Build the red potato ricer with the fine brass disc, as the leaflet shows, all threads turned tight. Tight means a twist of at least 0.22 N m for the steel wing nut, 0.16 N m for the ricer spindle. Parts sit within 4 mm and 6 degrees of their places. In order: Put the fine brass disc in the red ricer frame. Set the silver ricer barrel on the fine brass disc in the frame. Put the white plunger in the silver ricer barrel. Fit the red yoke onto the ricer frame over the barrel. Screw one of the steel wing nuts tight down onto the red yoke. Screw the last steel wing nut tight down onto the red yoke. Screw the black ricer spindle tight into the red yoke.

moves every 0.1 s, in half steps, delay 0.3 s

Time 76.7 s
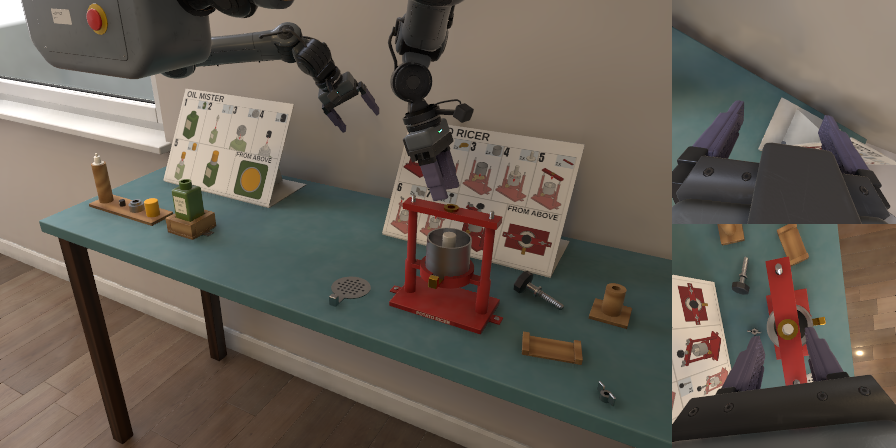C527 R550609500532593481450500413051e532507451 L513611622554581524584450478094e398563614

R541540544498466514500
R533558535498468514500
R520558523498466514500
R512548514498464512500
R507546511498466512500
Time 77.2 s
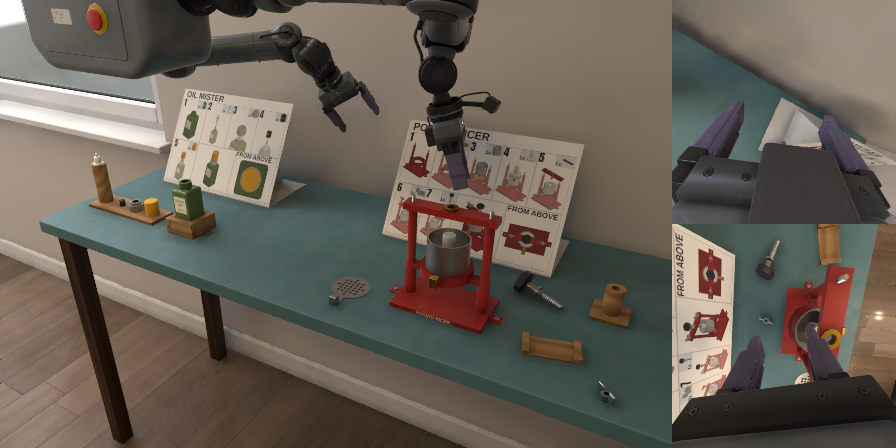C527 R560612512524596486477491403051e536515457 L513611622554581524584450478094e398563614

R505550510500466513500
R507552511501464511500
R506556508501464511500
R504562508503466511500
R504566508503464511500
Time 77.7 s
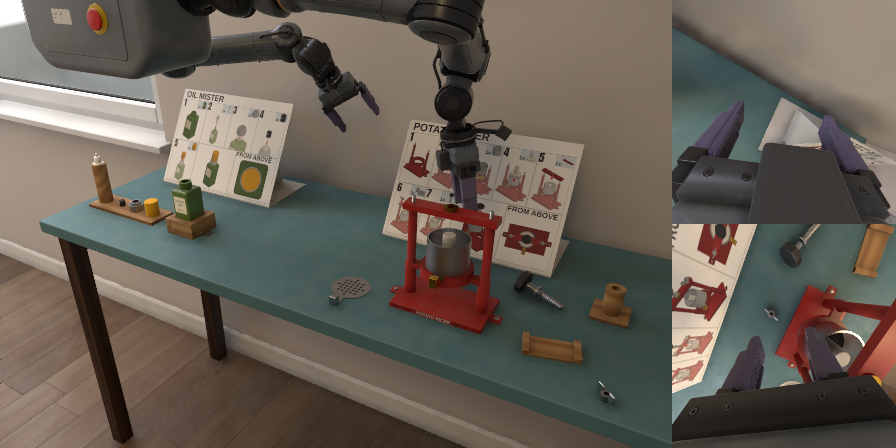C527 R564627517515598491511489401051e537522462 L513611622554581524584450478094e398563614

R504568508503464509500e503528524
R504568508503466509500
R504566508503466509500
R501562504504470508500
R501546504505478506500
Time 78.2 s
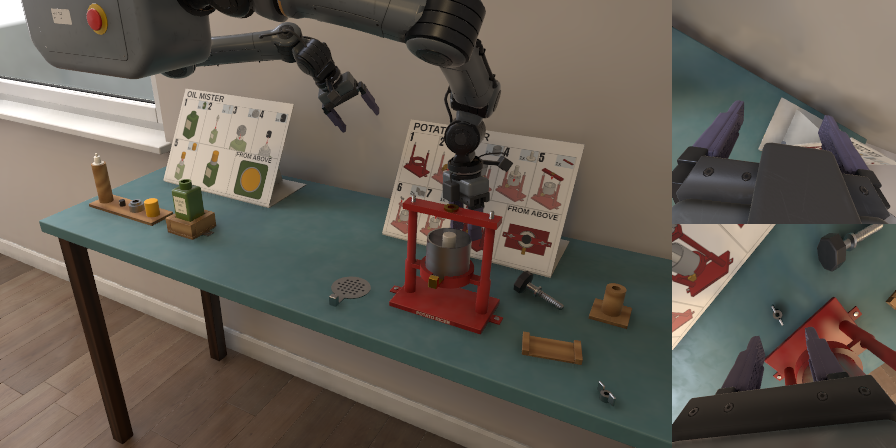C527 R565645519507600496545493411051e538531467 L513611622554581524584450478094e398563614

R503528505503484503500
R502514501
R500504500500498500500
hold
hold
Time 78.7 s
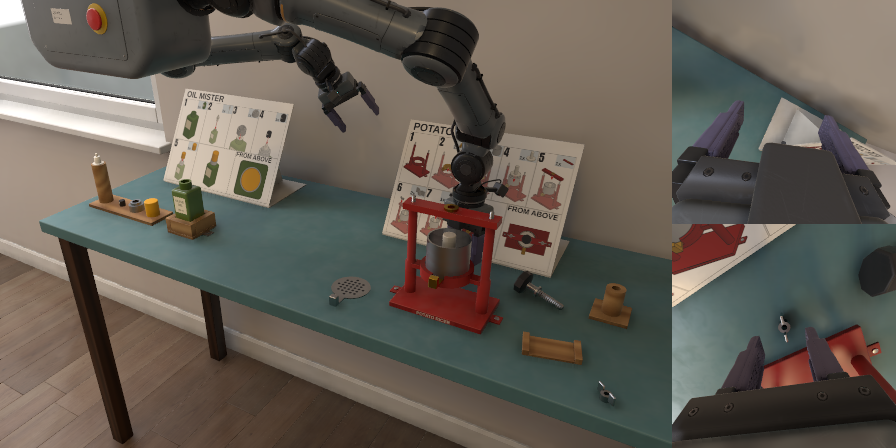C527 R566659521500600500566500425051e538539474 L513611622554581524584450478094e398563614

R501516498500504500500
R501532498500506500500
R496540499
R500540500500502500500
R500534500
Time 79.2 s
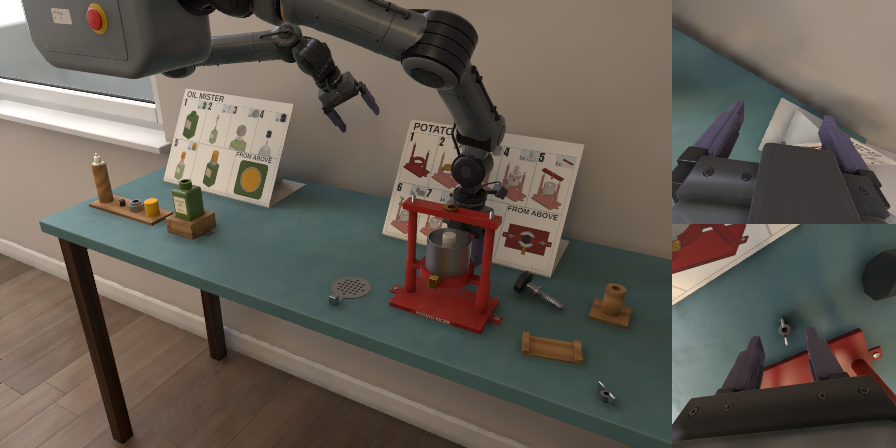C527 R566661521500600500566500425051e538540475 L513611622554581524584450478094e398563614

R500526500
R500514500
hold
hold
R500500500500500500460
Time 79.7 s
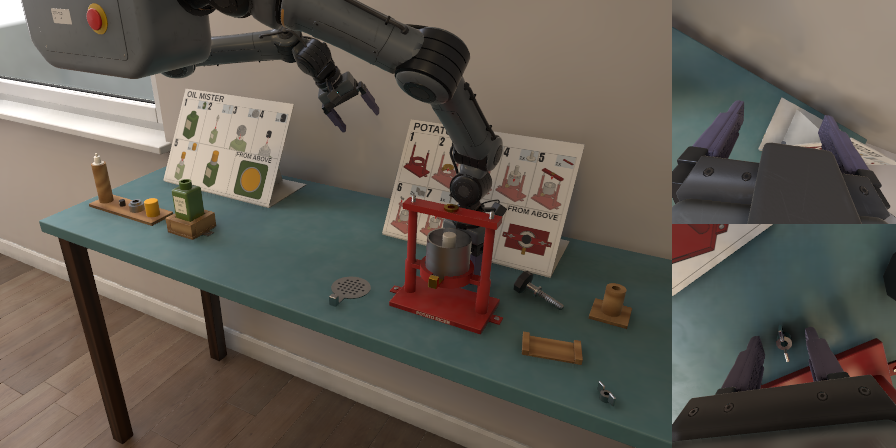C527 R566671521500600500565500424051e536547479 L513611622554581524584450478094e398563614

R500500500500500500460
R500500500500500500460
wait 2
R500500500500500500460
R500500500500500500472
hold
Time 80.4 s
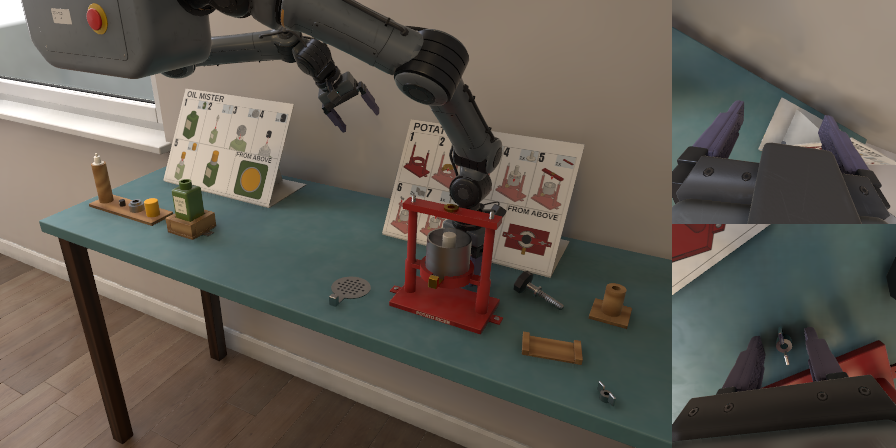C527 R566672521500600500565500424043e536547479 L513611622554581524584450478094e398563614

hold
hold
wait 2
R500474500
R498446499
R499420497
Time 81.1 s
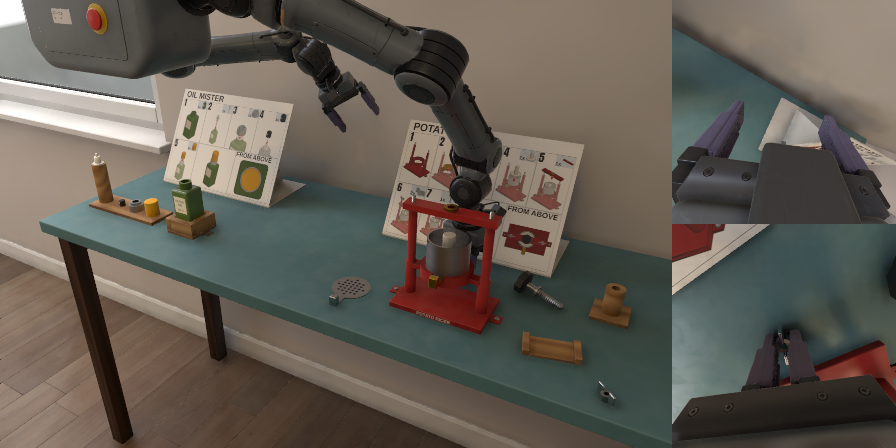C527 R566672521500600500565500424017e536547479 L513611622554581524584450478094e398563614

R493404496
R489396495
R487396494499502502500
R487394494
R483396493
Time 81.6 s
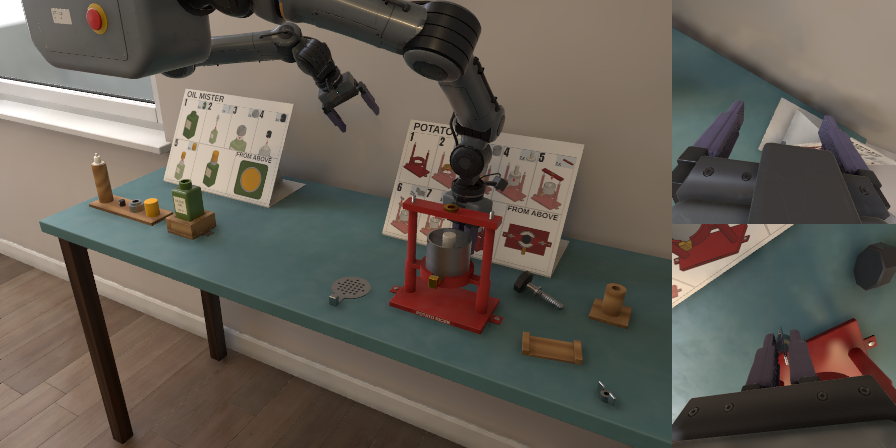C527 R564652520501600500565500424017e538536471 L513611622554581524584450478094e398563614

R474398488
R462404482499502502500
R444418472
R430432468
R421454463
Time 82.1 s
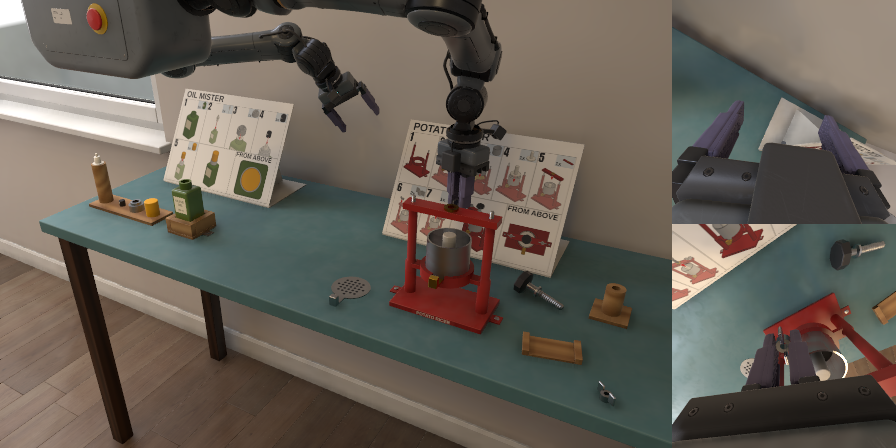C527 R559623517501600500564500423017e536519459 L513611622554581524584450478094e398563614

R419474463500502500500
R432490469e475470471
R454498480
R478500491
hold
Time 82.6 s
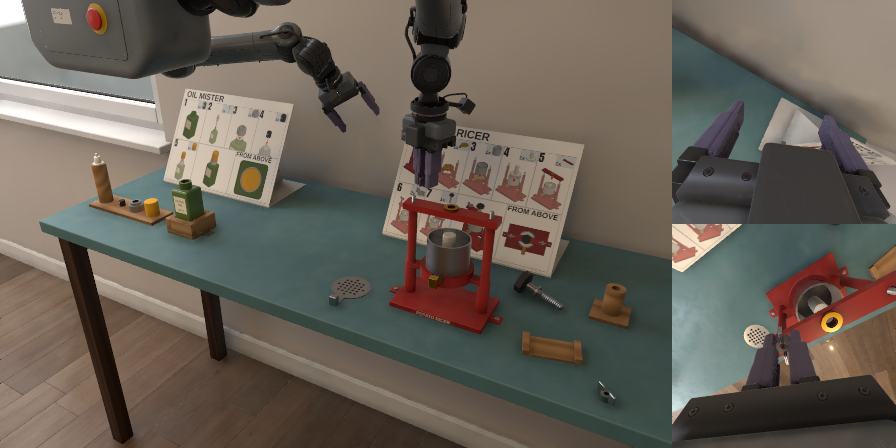C527 R539609508501600500563499422017e529502447 L513611622554581524584450478094e398563614

hold
R500500500
R500502500
R500512500
R501522503
R501518503
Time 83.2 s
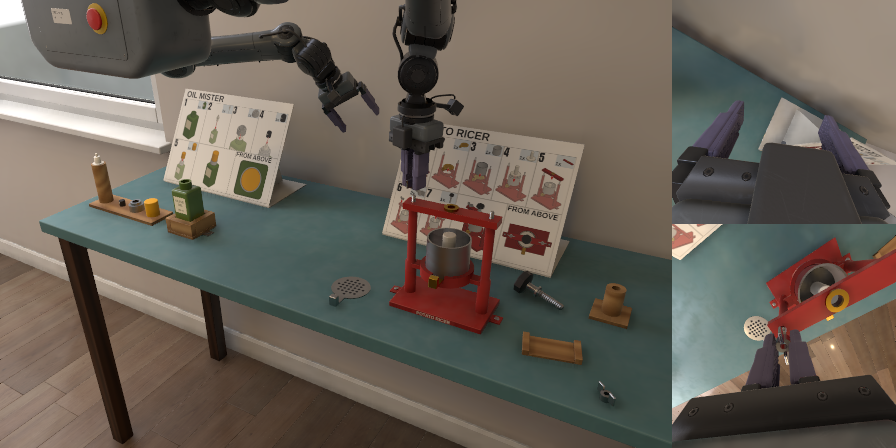C527 R535609506500600500563500422017e527500445 L513611622554581524584450478094e398563614

R500508500
R501504498
R500506500
R500508500
R500508500
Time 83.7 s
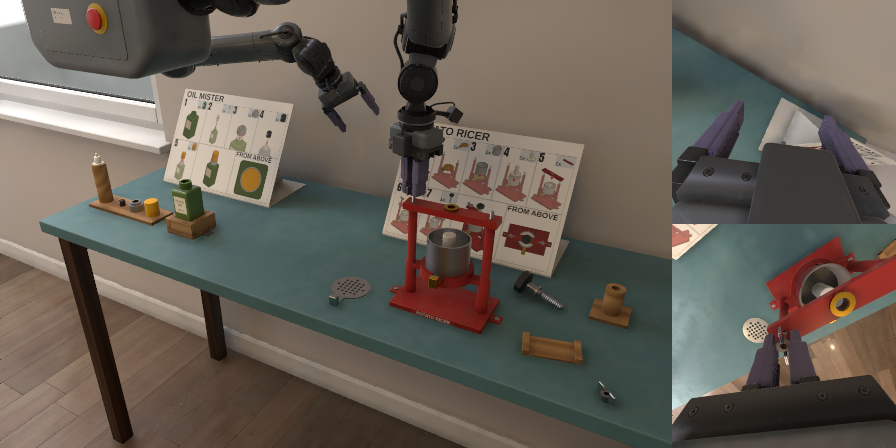C527 R535613506500600500563500422017e528502446 L513611622554581524584450478094e398563614

R500506500
R500506500
R500506500
R500506500
hold
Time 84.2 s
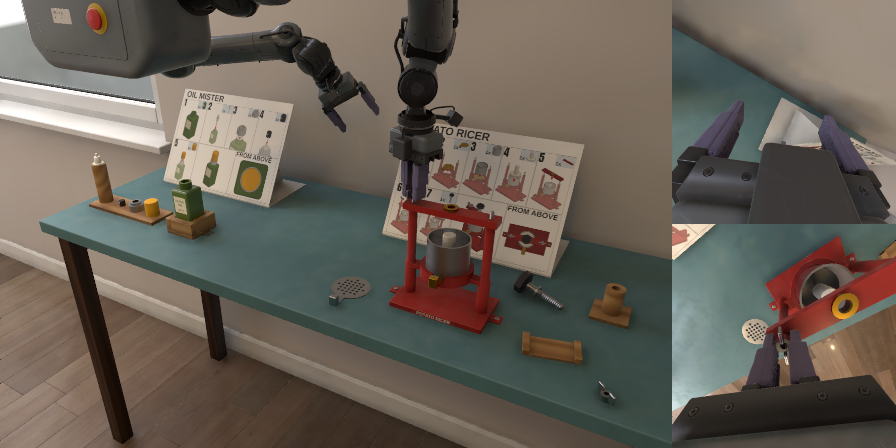C527 R535615506501600500563500422017e529502446 L513611622554581524584450478094e398563614

hold
R500504500500500500523
hold
hold
hold
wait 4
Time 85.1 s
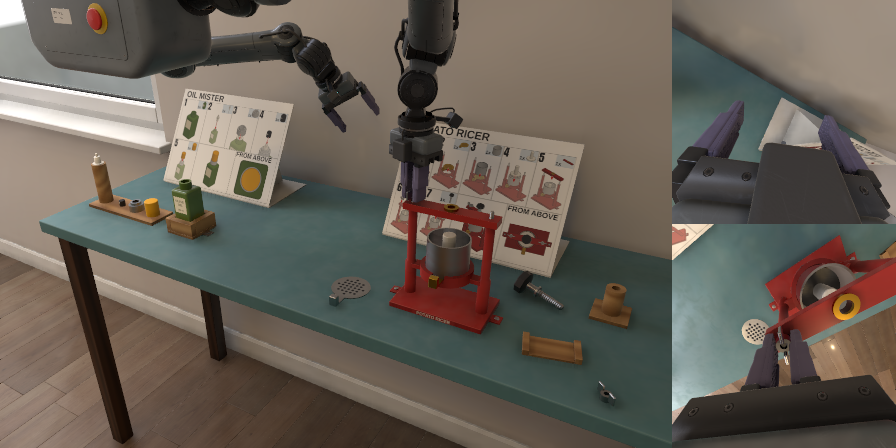C527 R535616506500600500563500422025e529503447 L513611622554581524584450478094e398563614

R500496500
R503488497
R510480495
R525484501
R541494509
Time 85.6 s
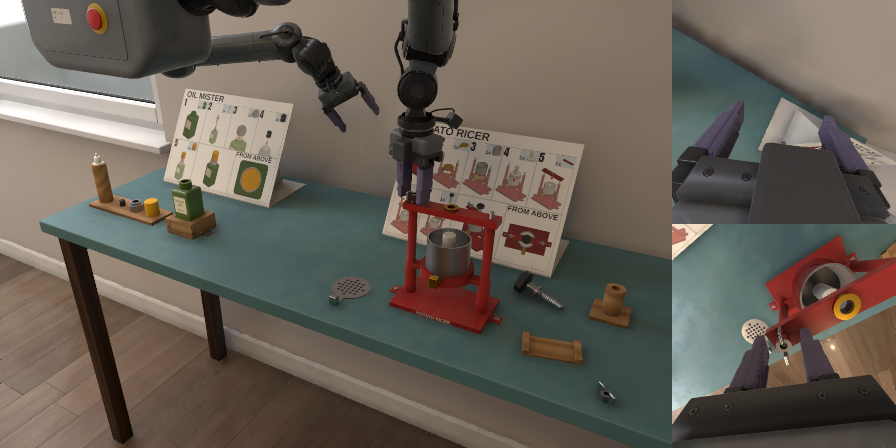C527 R535615506500600500563500422040e529503447 L513611622554581524584450478094e398563614

R542500500
R534502483
R516502467
R501500454
R479500454
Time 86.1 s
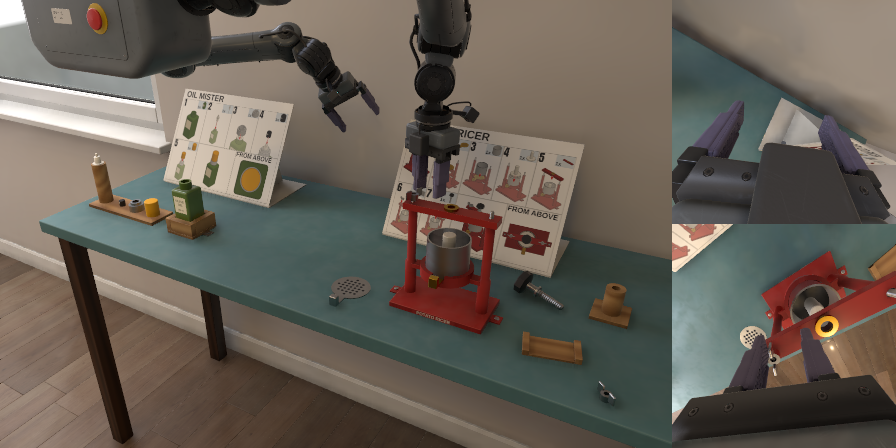C527 R543613506500600500563500422041e529502447 L513611622554581524584450478094e398563614

R462500461
R451502475
R452502494
R465500519
R479500533
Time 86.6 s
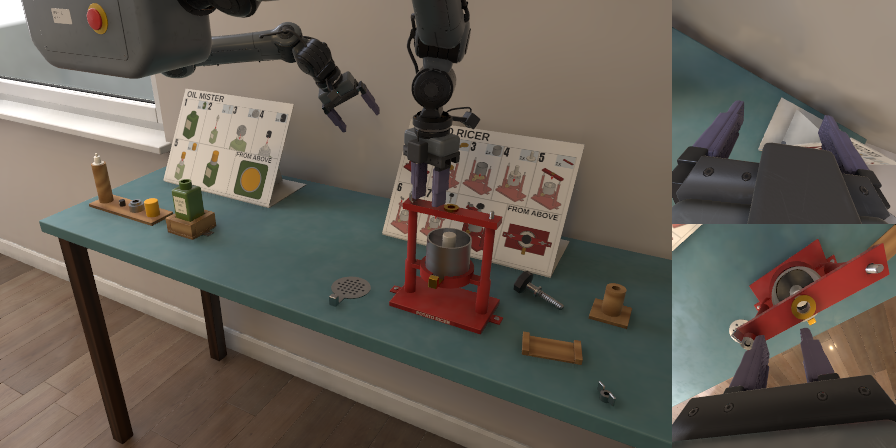C527 R539613496501600500563500422040e524496442 L513611622554581524584450478094e398563614

R499500544
R517502547
R536500538
R551500526502500501500
R549500505
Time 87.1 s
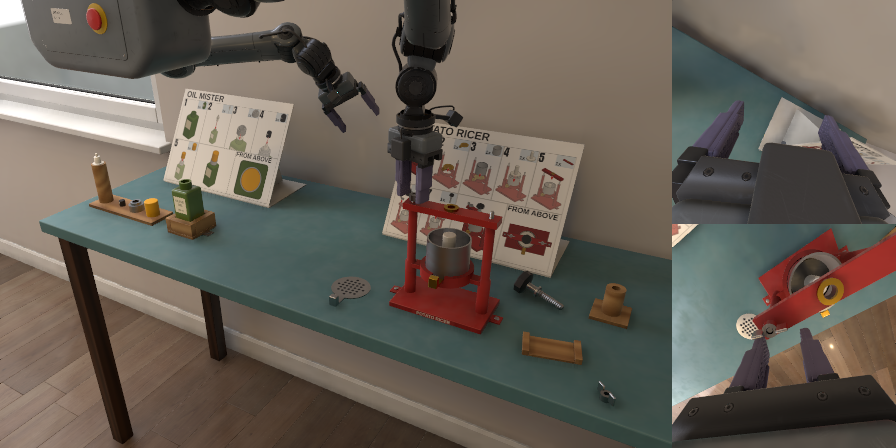C527 R534613502500600499563499422040e526498444 L513611622554581524584450478094e398563614

R536500484
R518500468
R501500454e479478479
R479500454
R462500459
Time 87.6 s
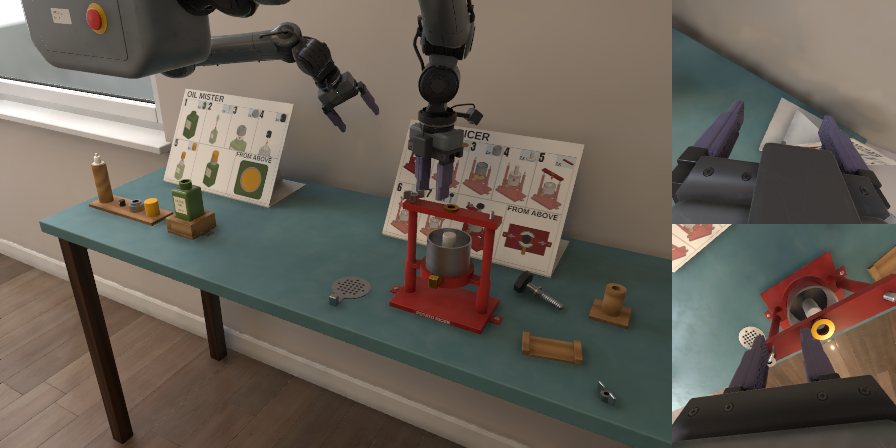C527 R544613505499600501563501422041e529502447 L513611622554581524584450478094e398563614

R453500475
R453500496
R465502519
R480502531
R499502544
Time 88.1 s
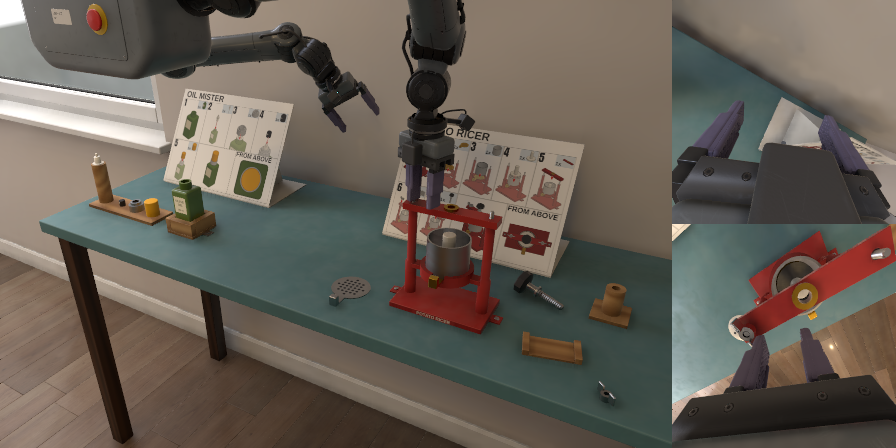C527 R537613496500600500563500422040e523495442 L513611622554581524584450478094e398563614

R519502548
R536500540
R548500527
R547500504
R537500482
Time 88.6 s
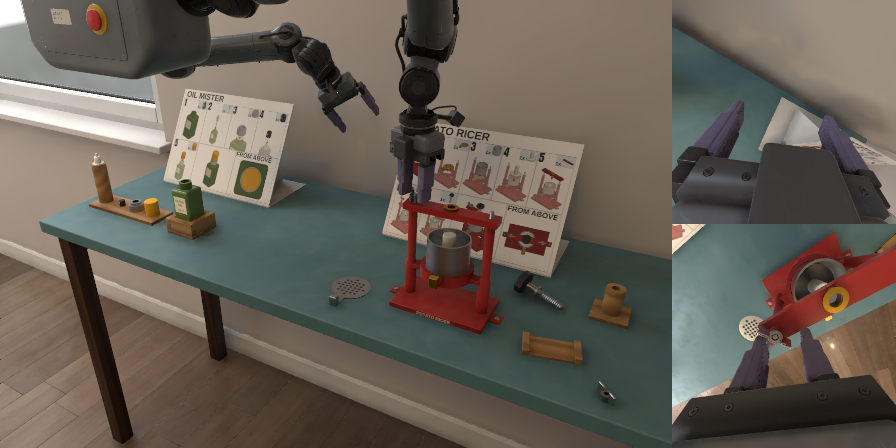C527 R536614505500600500563500422040e527500445 L513611622554581524584450478094e398563614

R519498466
R503498455
R479500454
R462502461
R451502476e484486485
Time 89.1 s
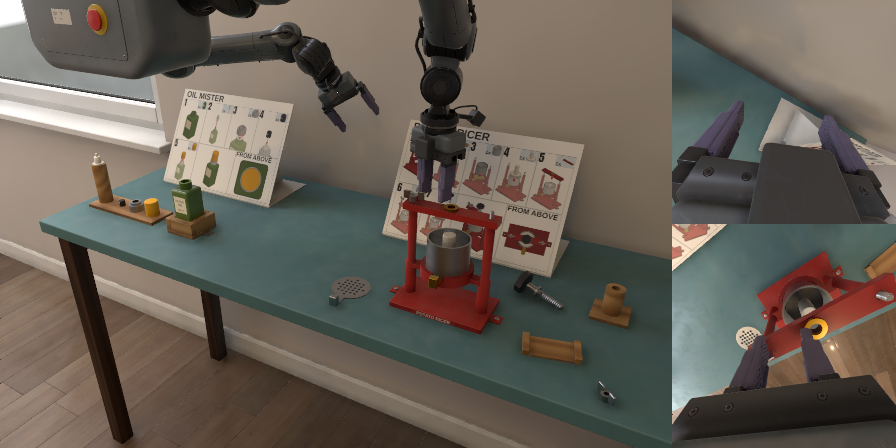C527 R544614502500600501563501422040e528501446 L513611622554581524584450478094e398563615

R453500496
R465500519
R480502531
R499502544
R519502548
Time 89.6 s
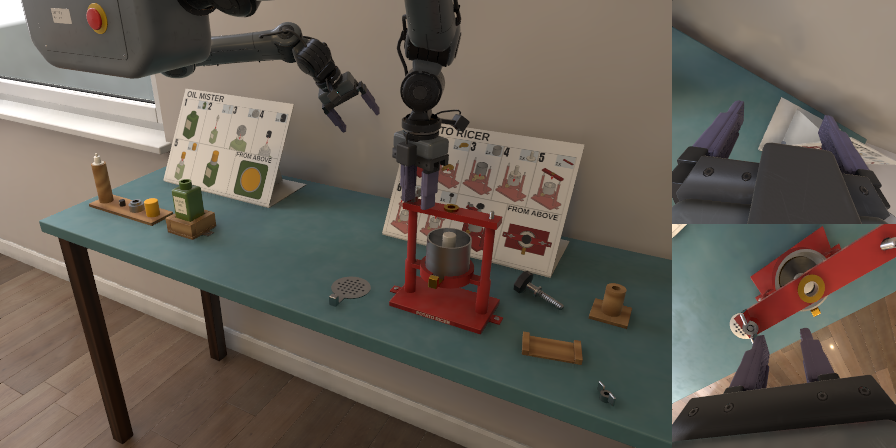C527 R535614496500600500563500422039e523495441 L513611622554581524584450478094e398563614

R538500541
R548500527
R547500502
R537500482
R519500466
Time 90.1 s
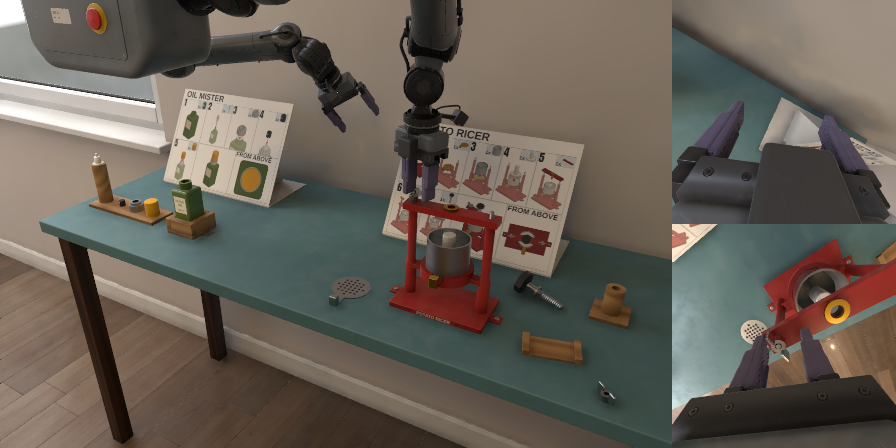C527 R538614507500600500563500422040e528502446 L513611622554581524584450478094e398563614

R501500454
R479500454
R462500461
R453500477
R453502496
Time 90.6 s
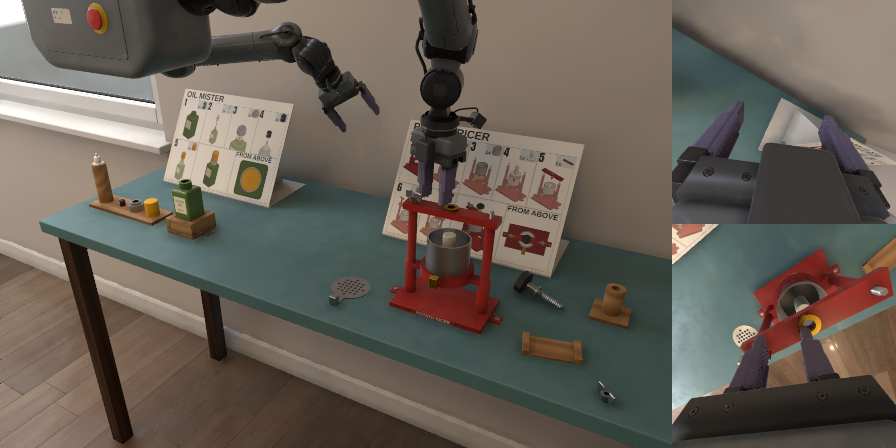C527 R544614500500600501563501422040e527499445 L513611622554581524584450478094e398563614

R464502516
R479500533
R499500544
R519500548
R538500539
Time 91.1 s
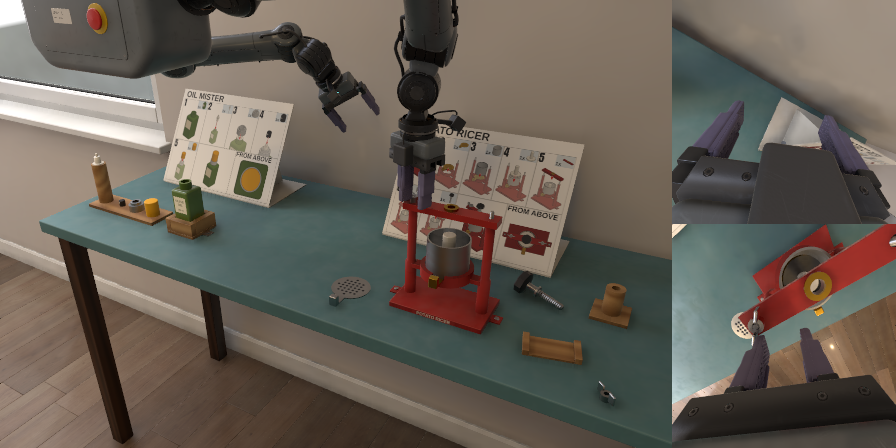C527 R534614498500600500563500422039e524495442 L513611622554581524584450478094e398563614

R544500528
R507500511
R468502496
R468510494
R490518497
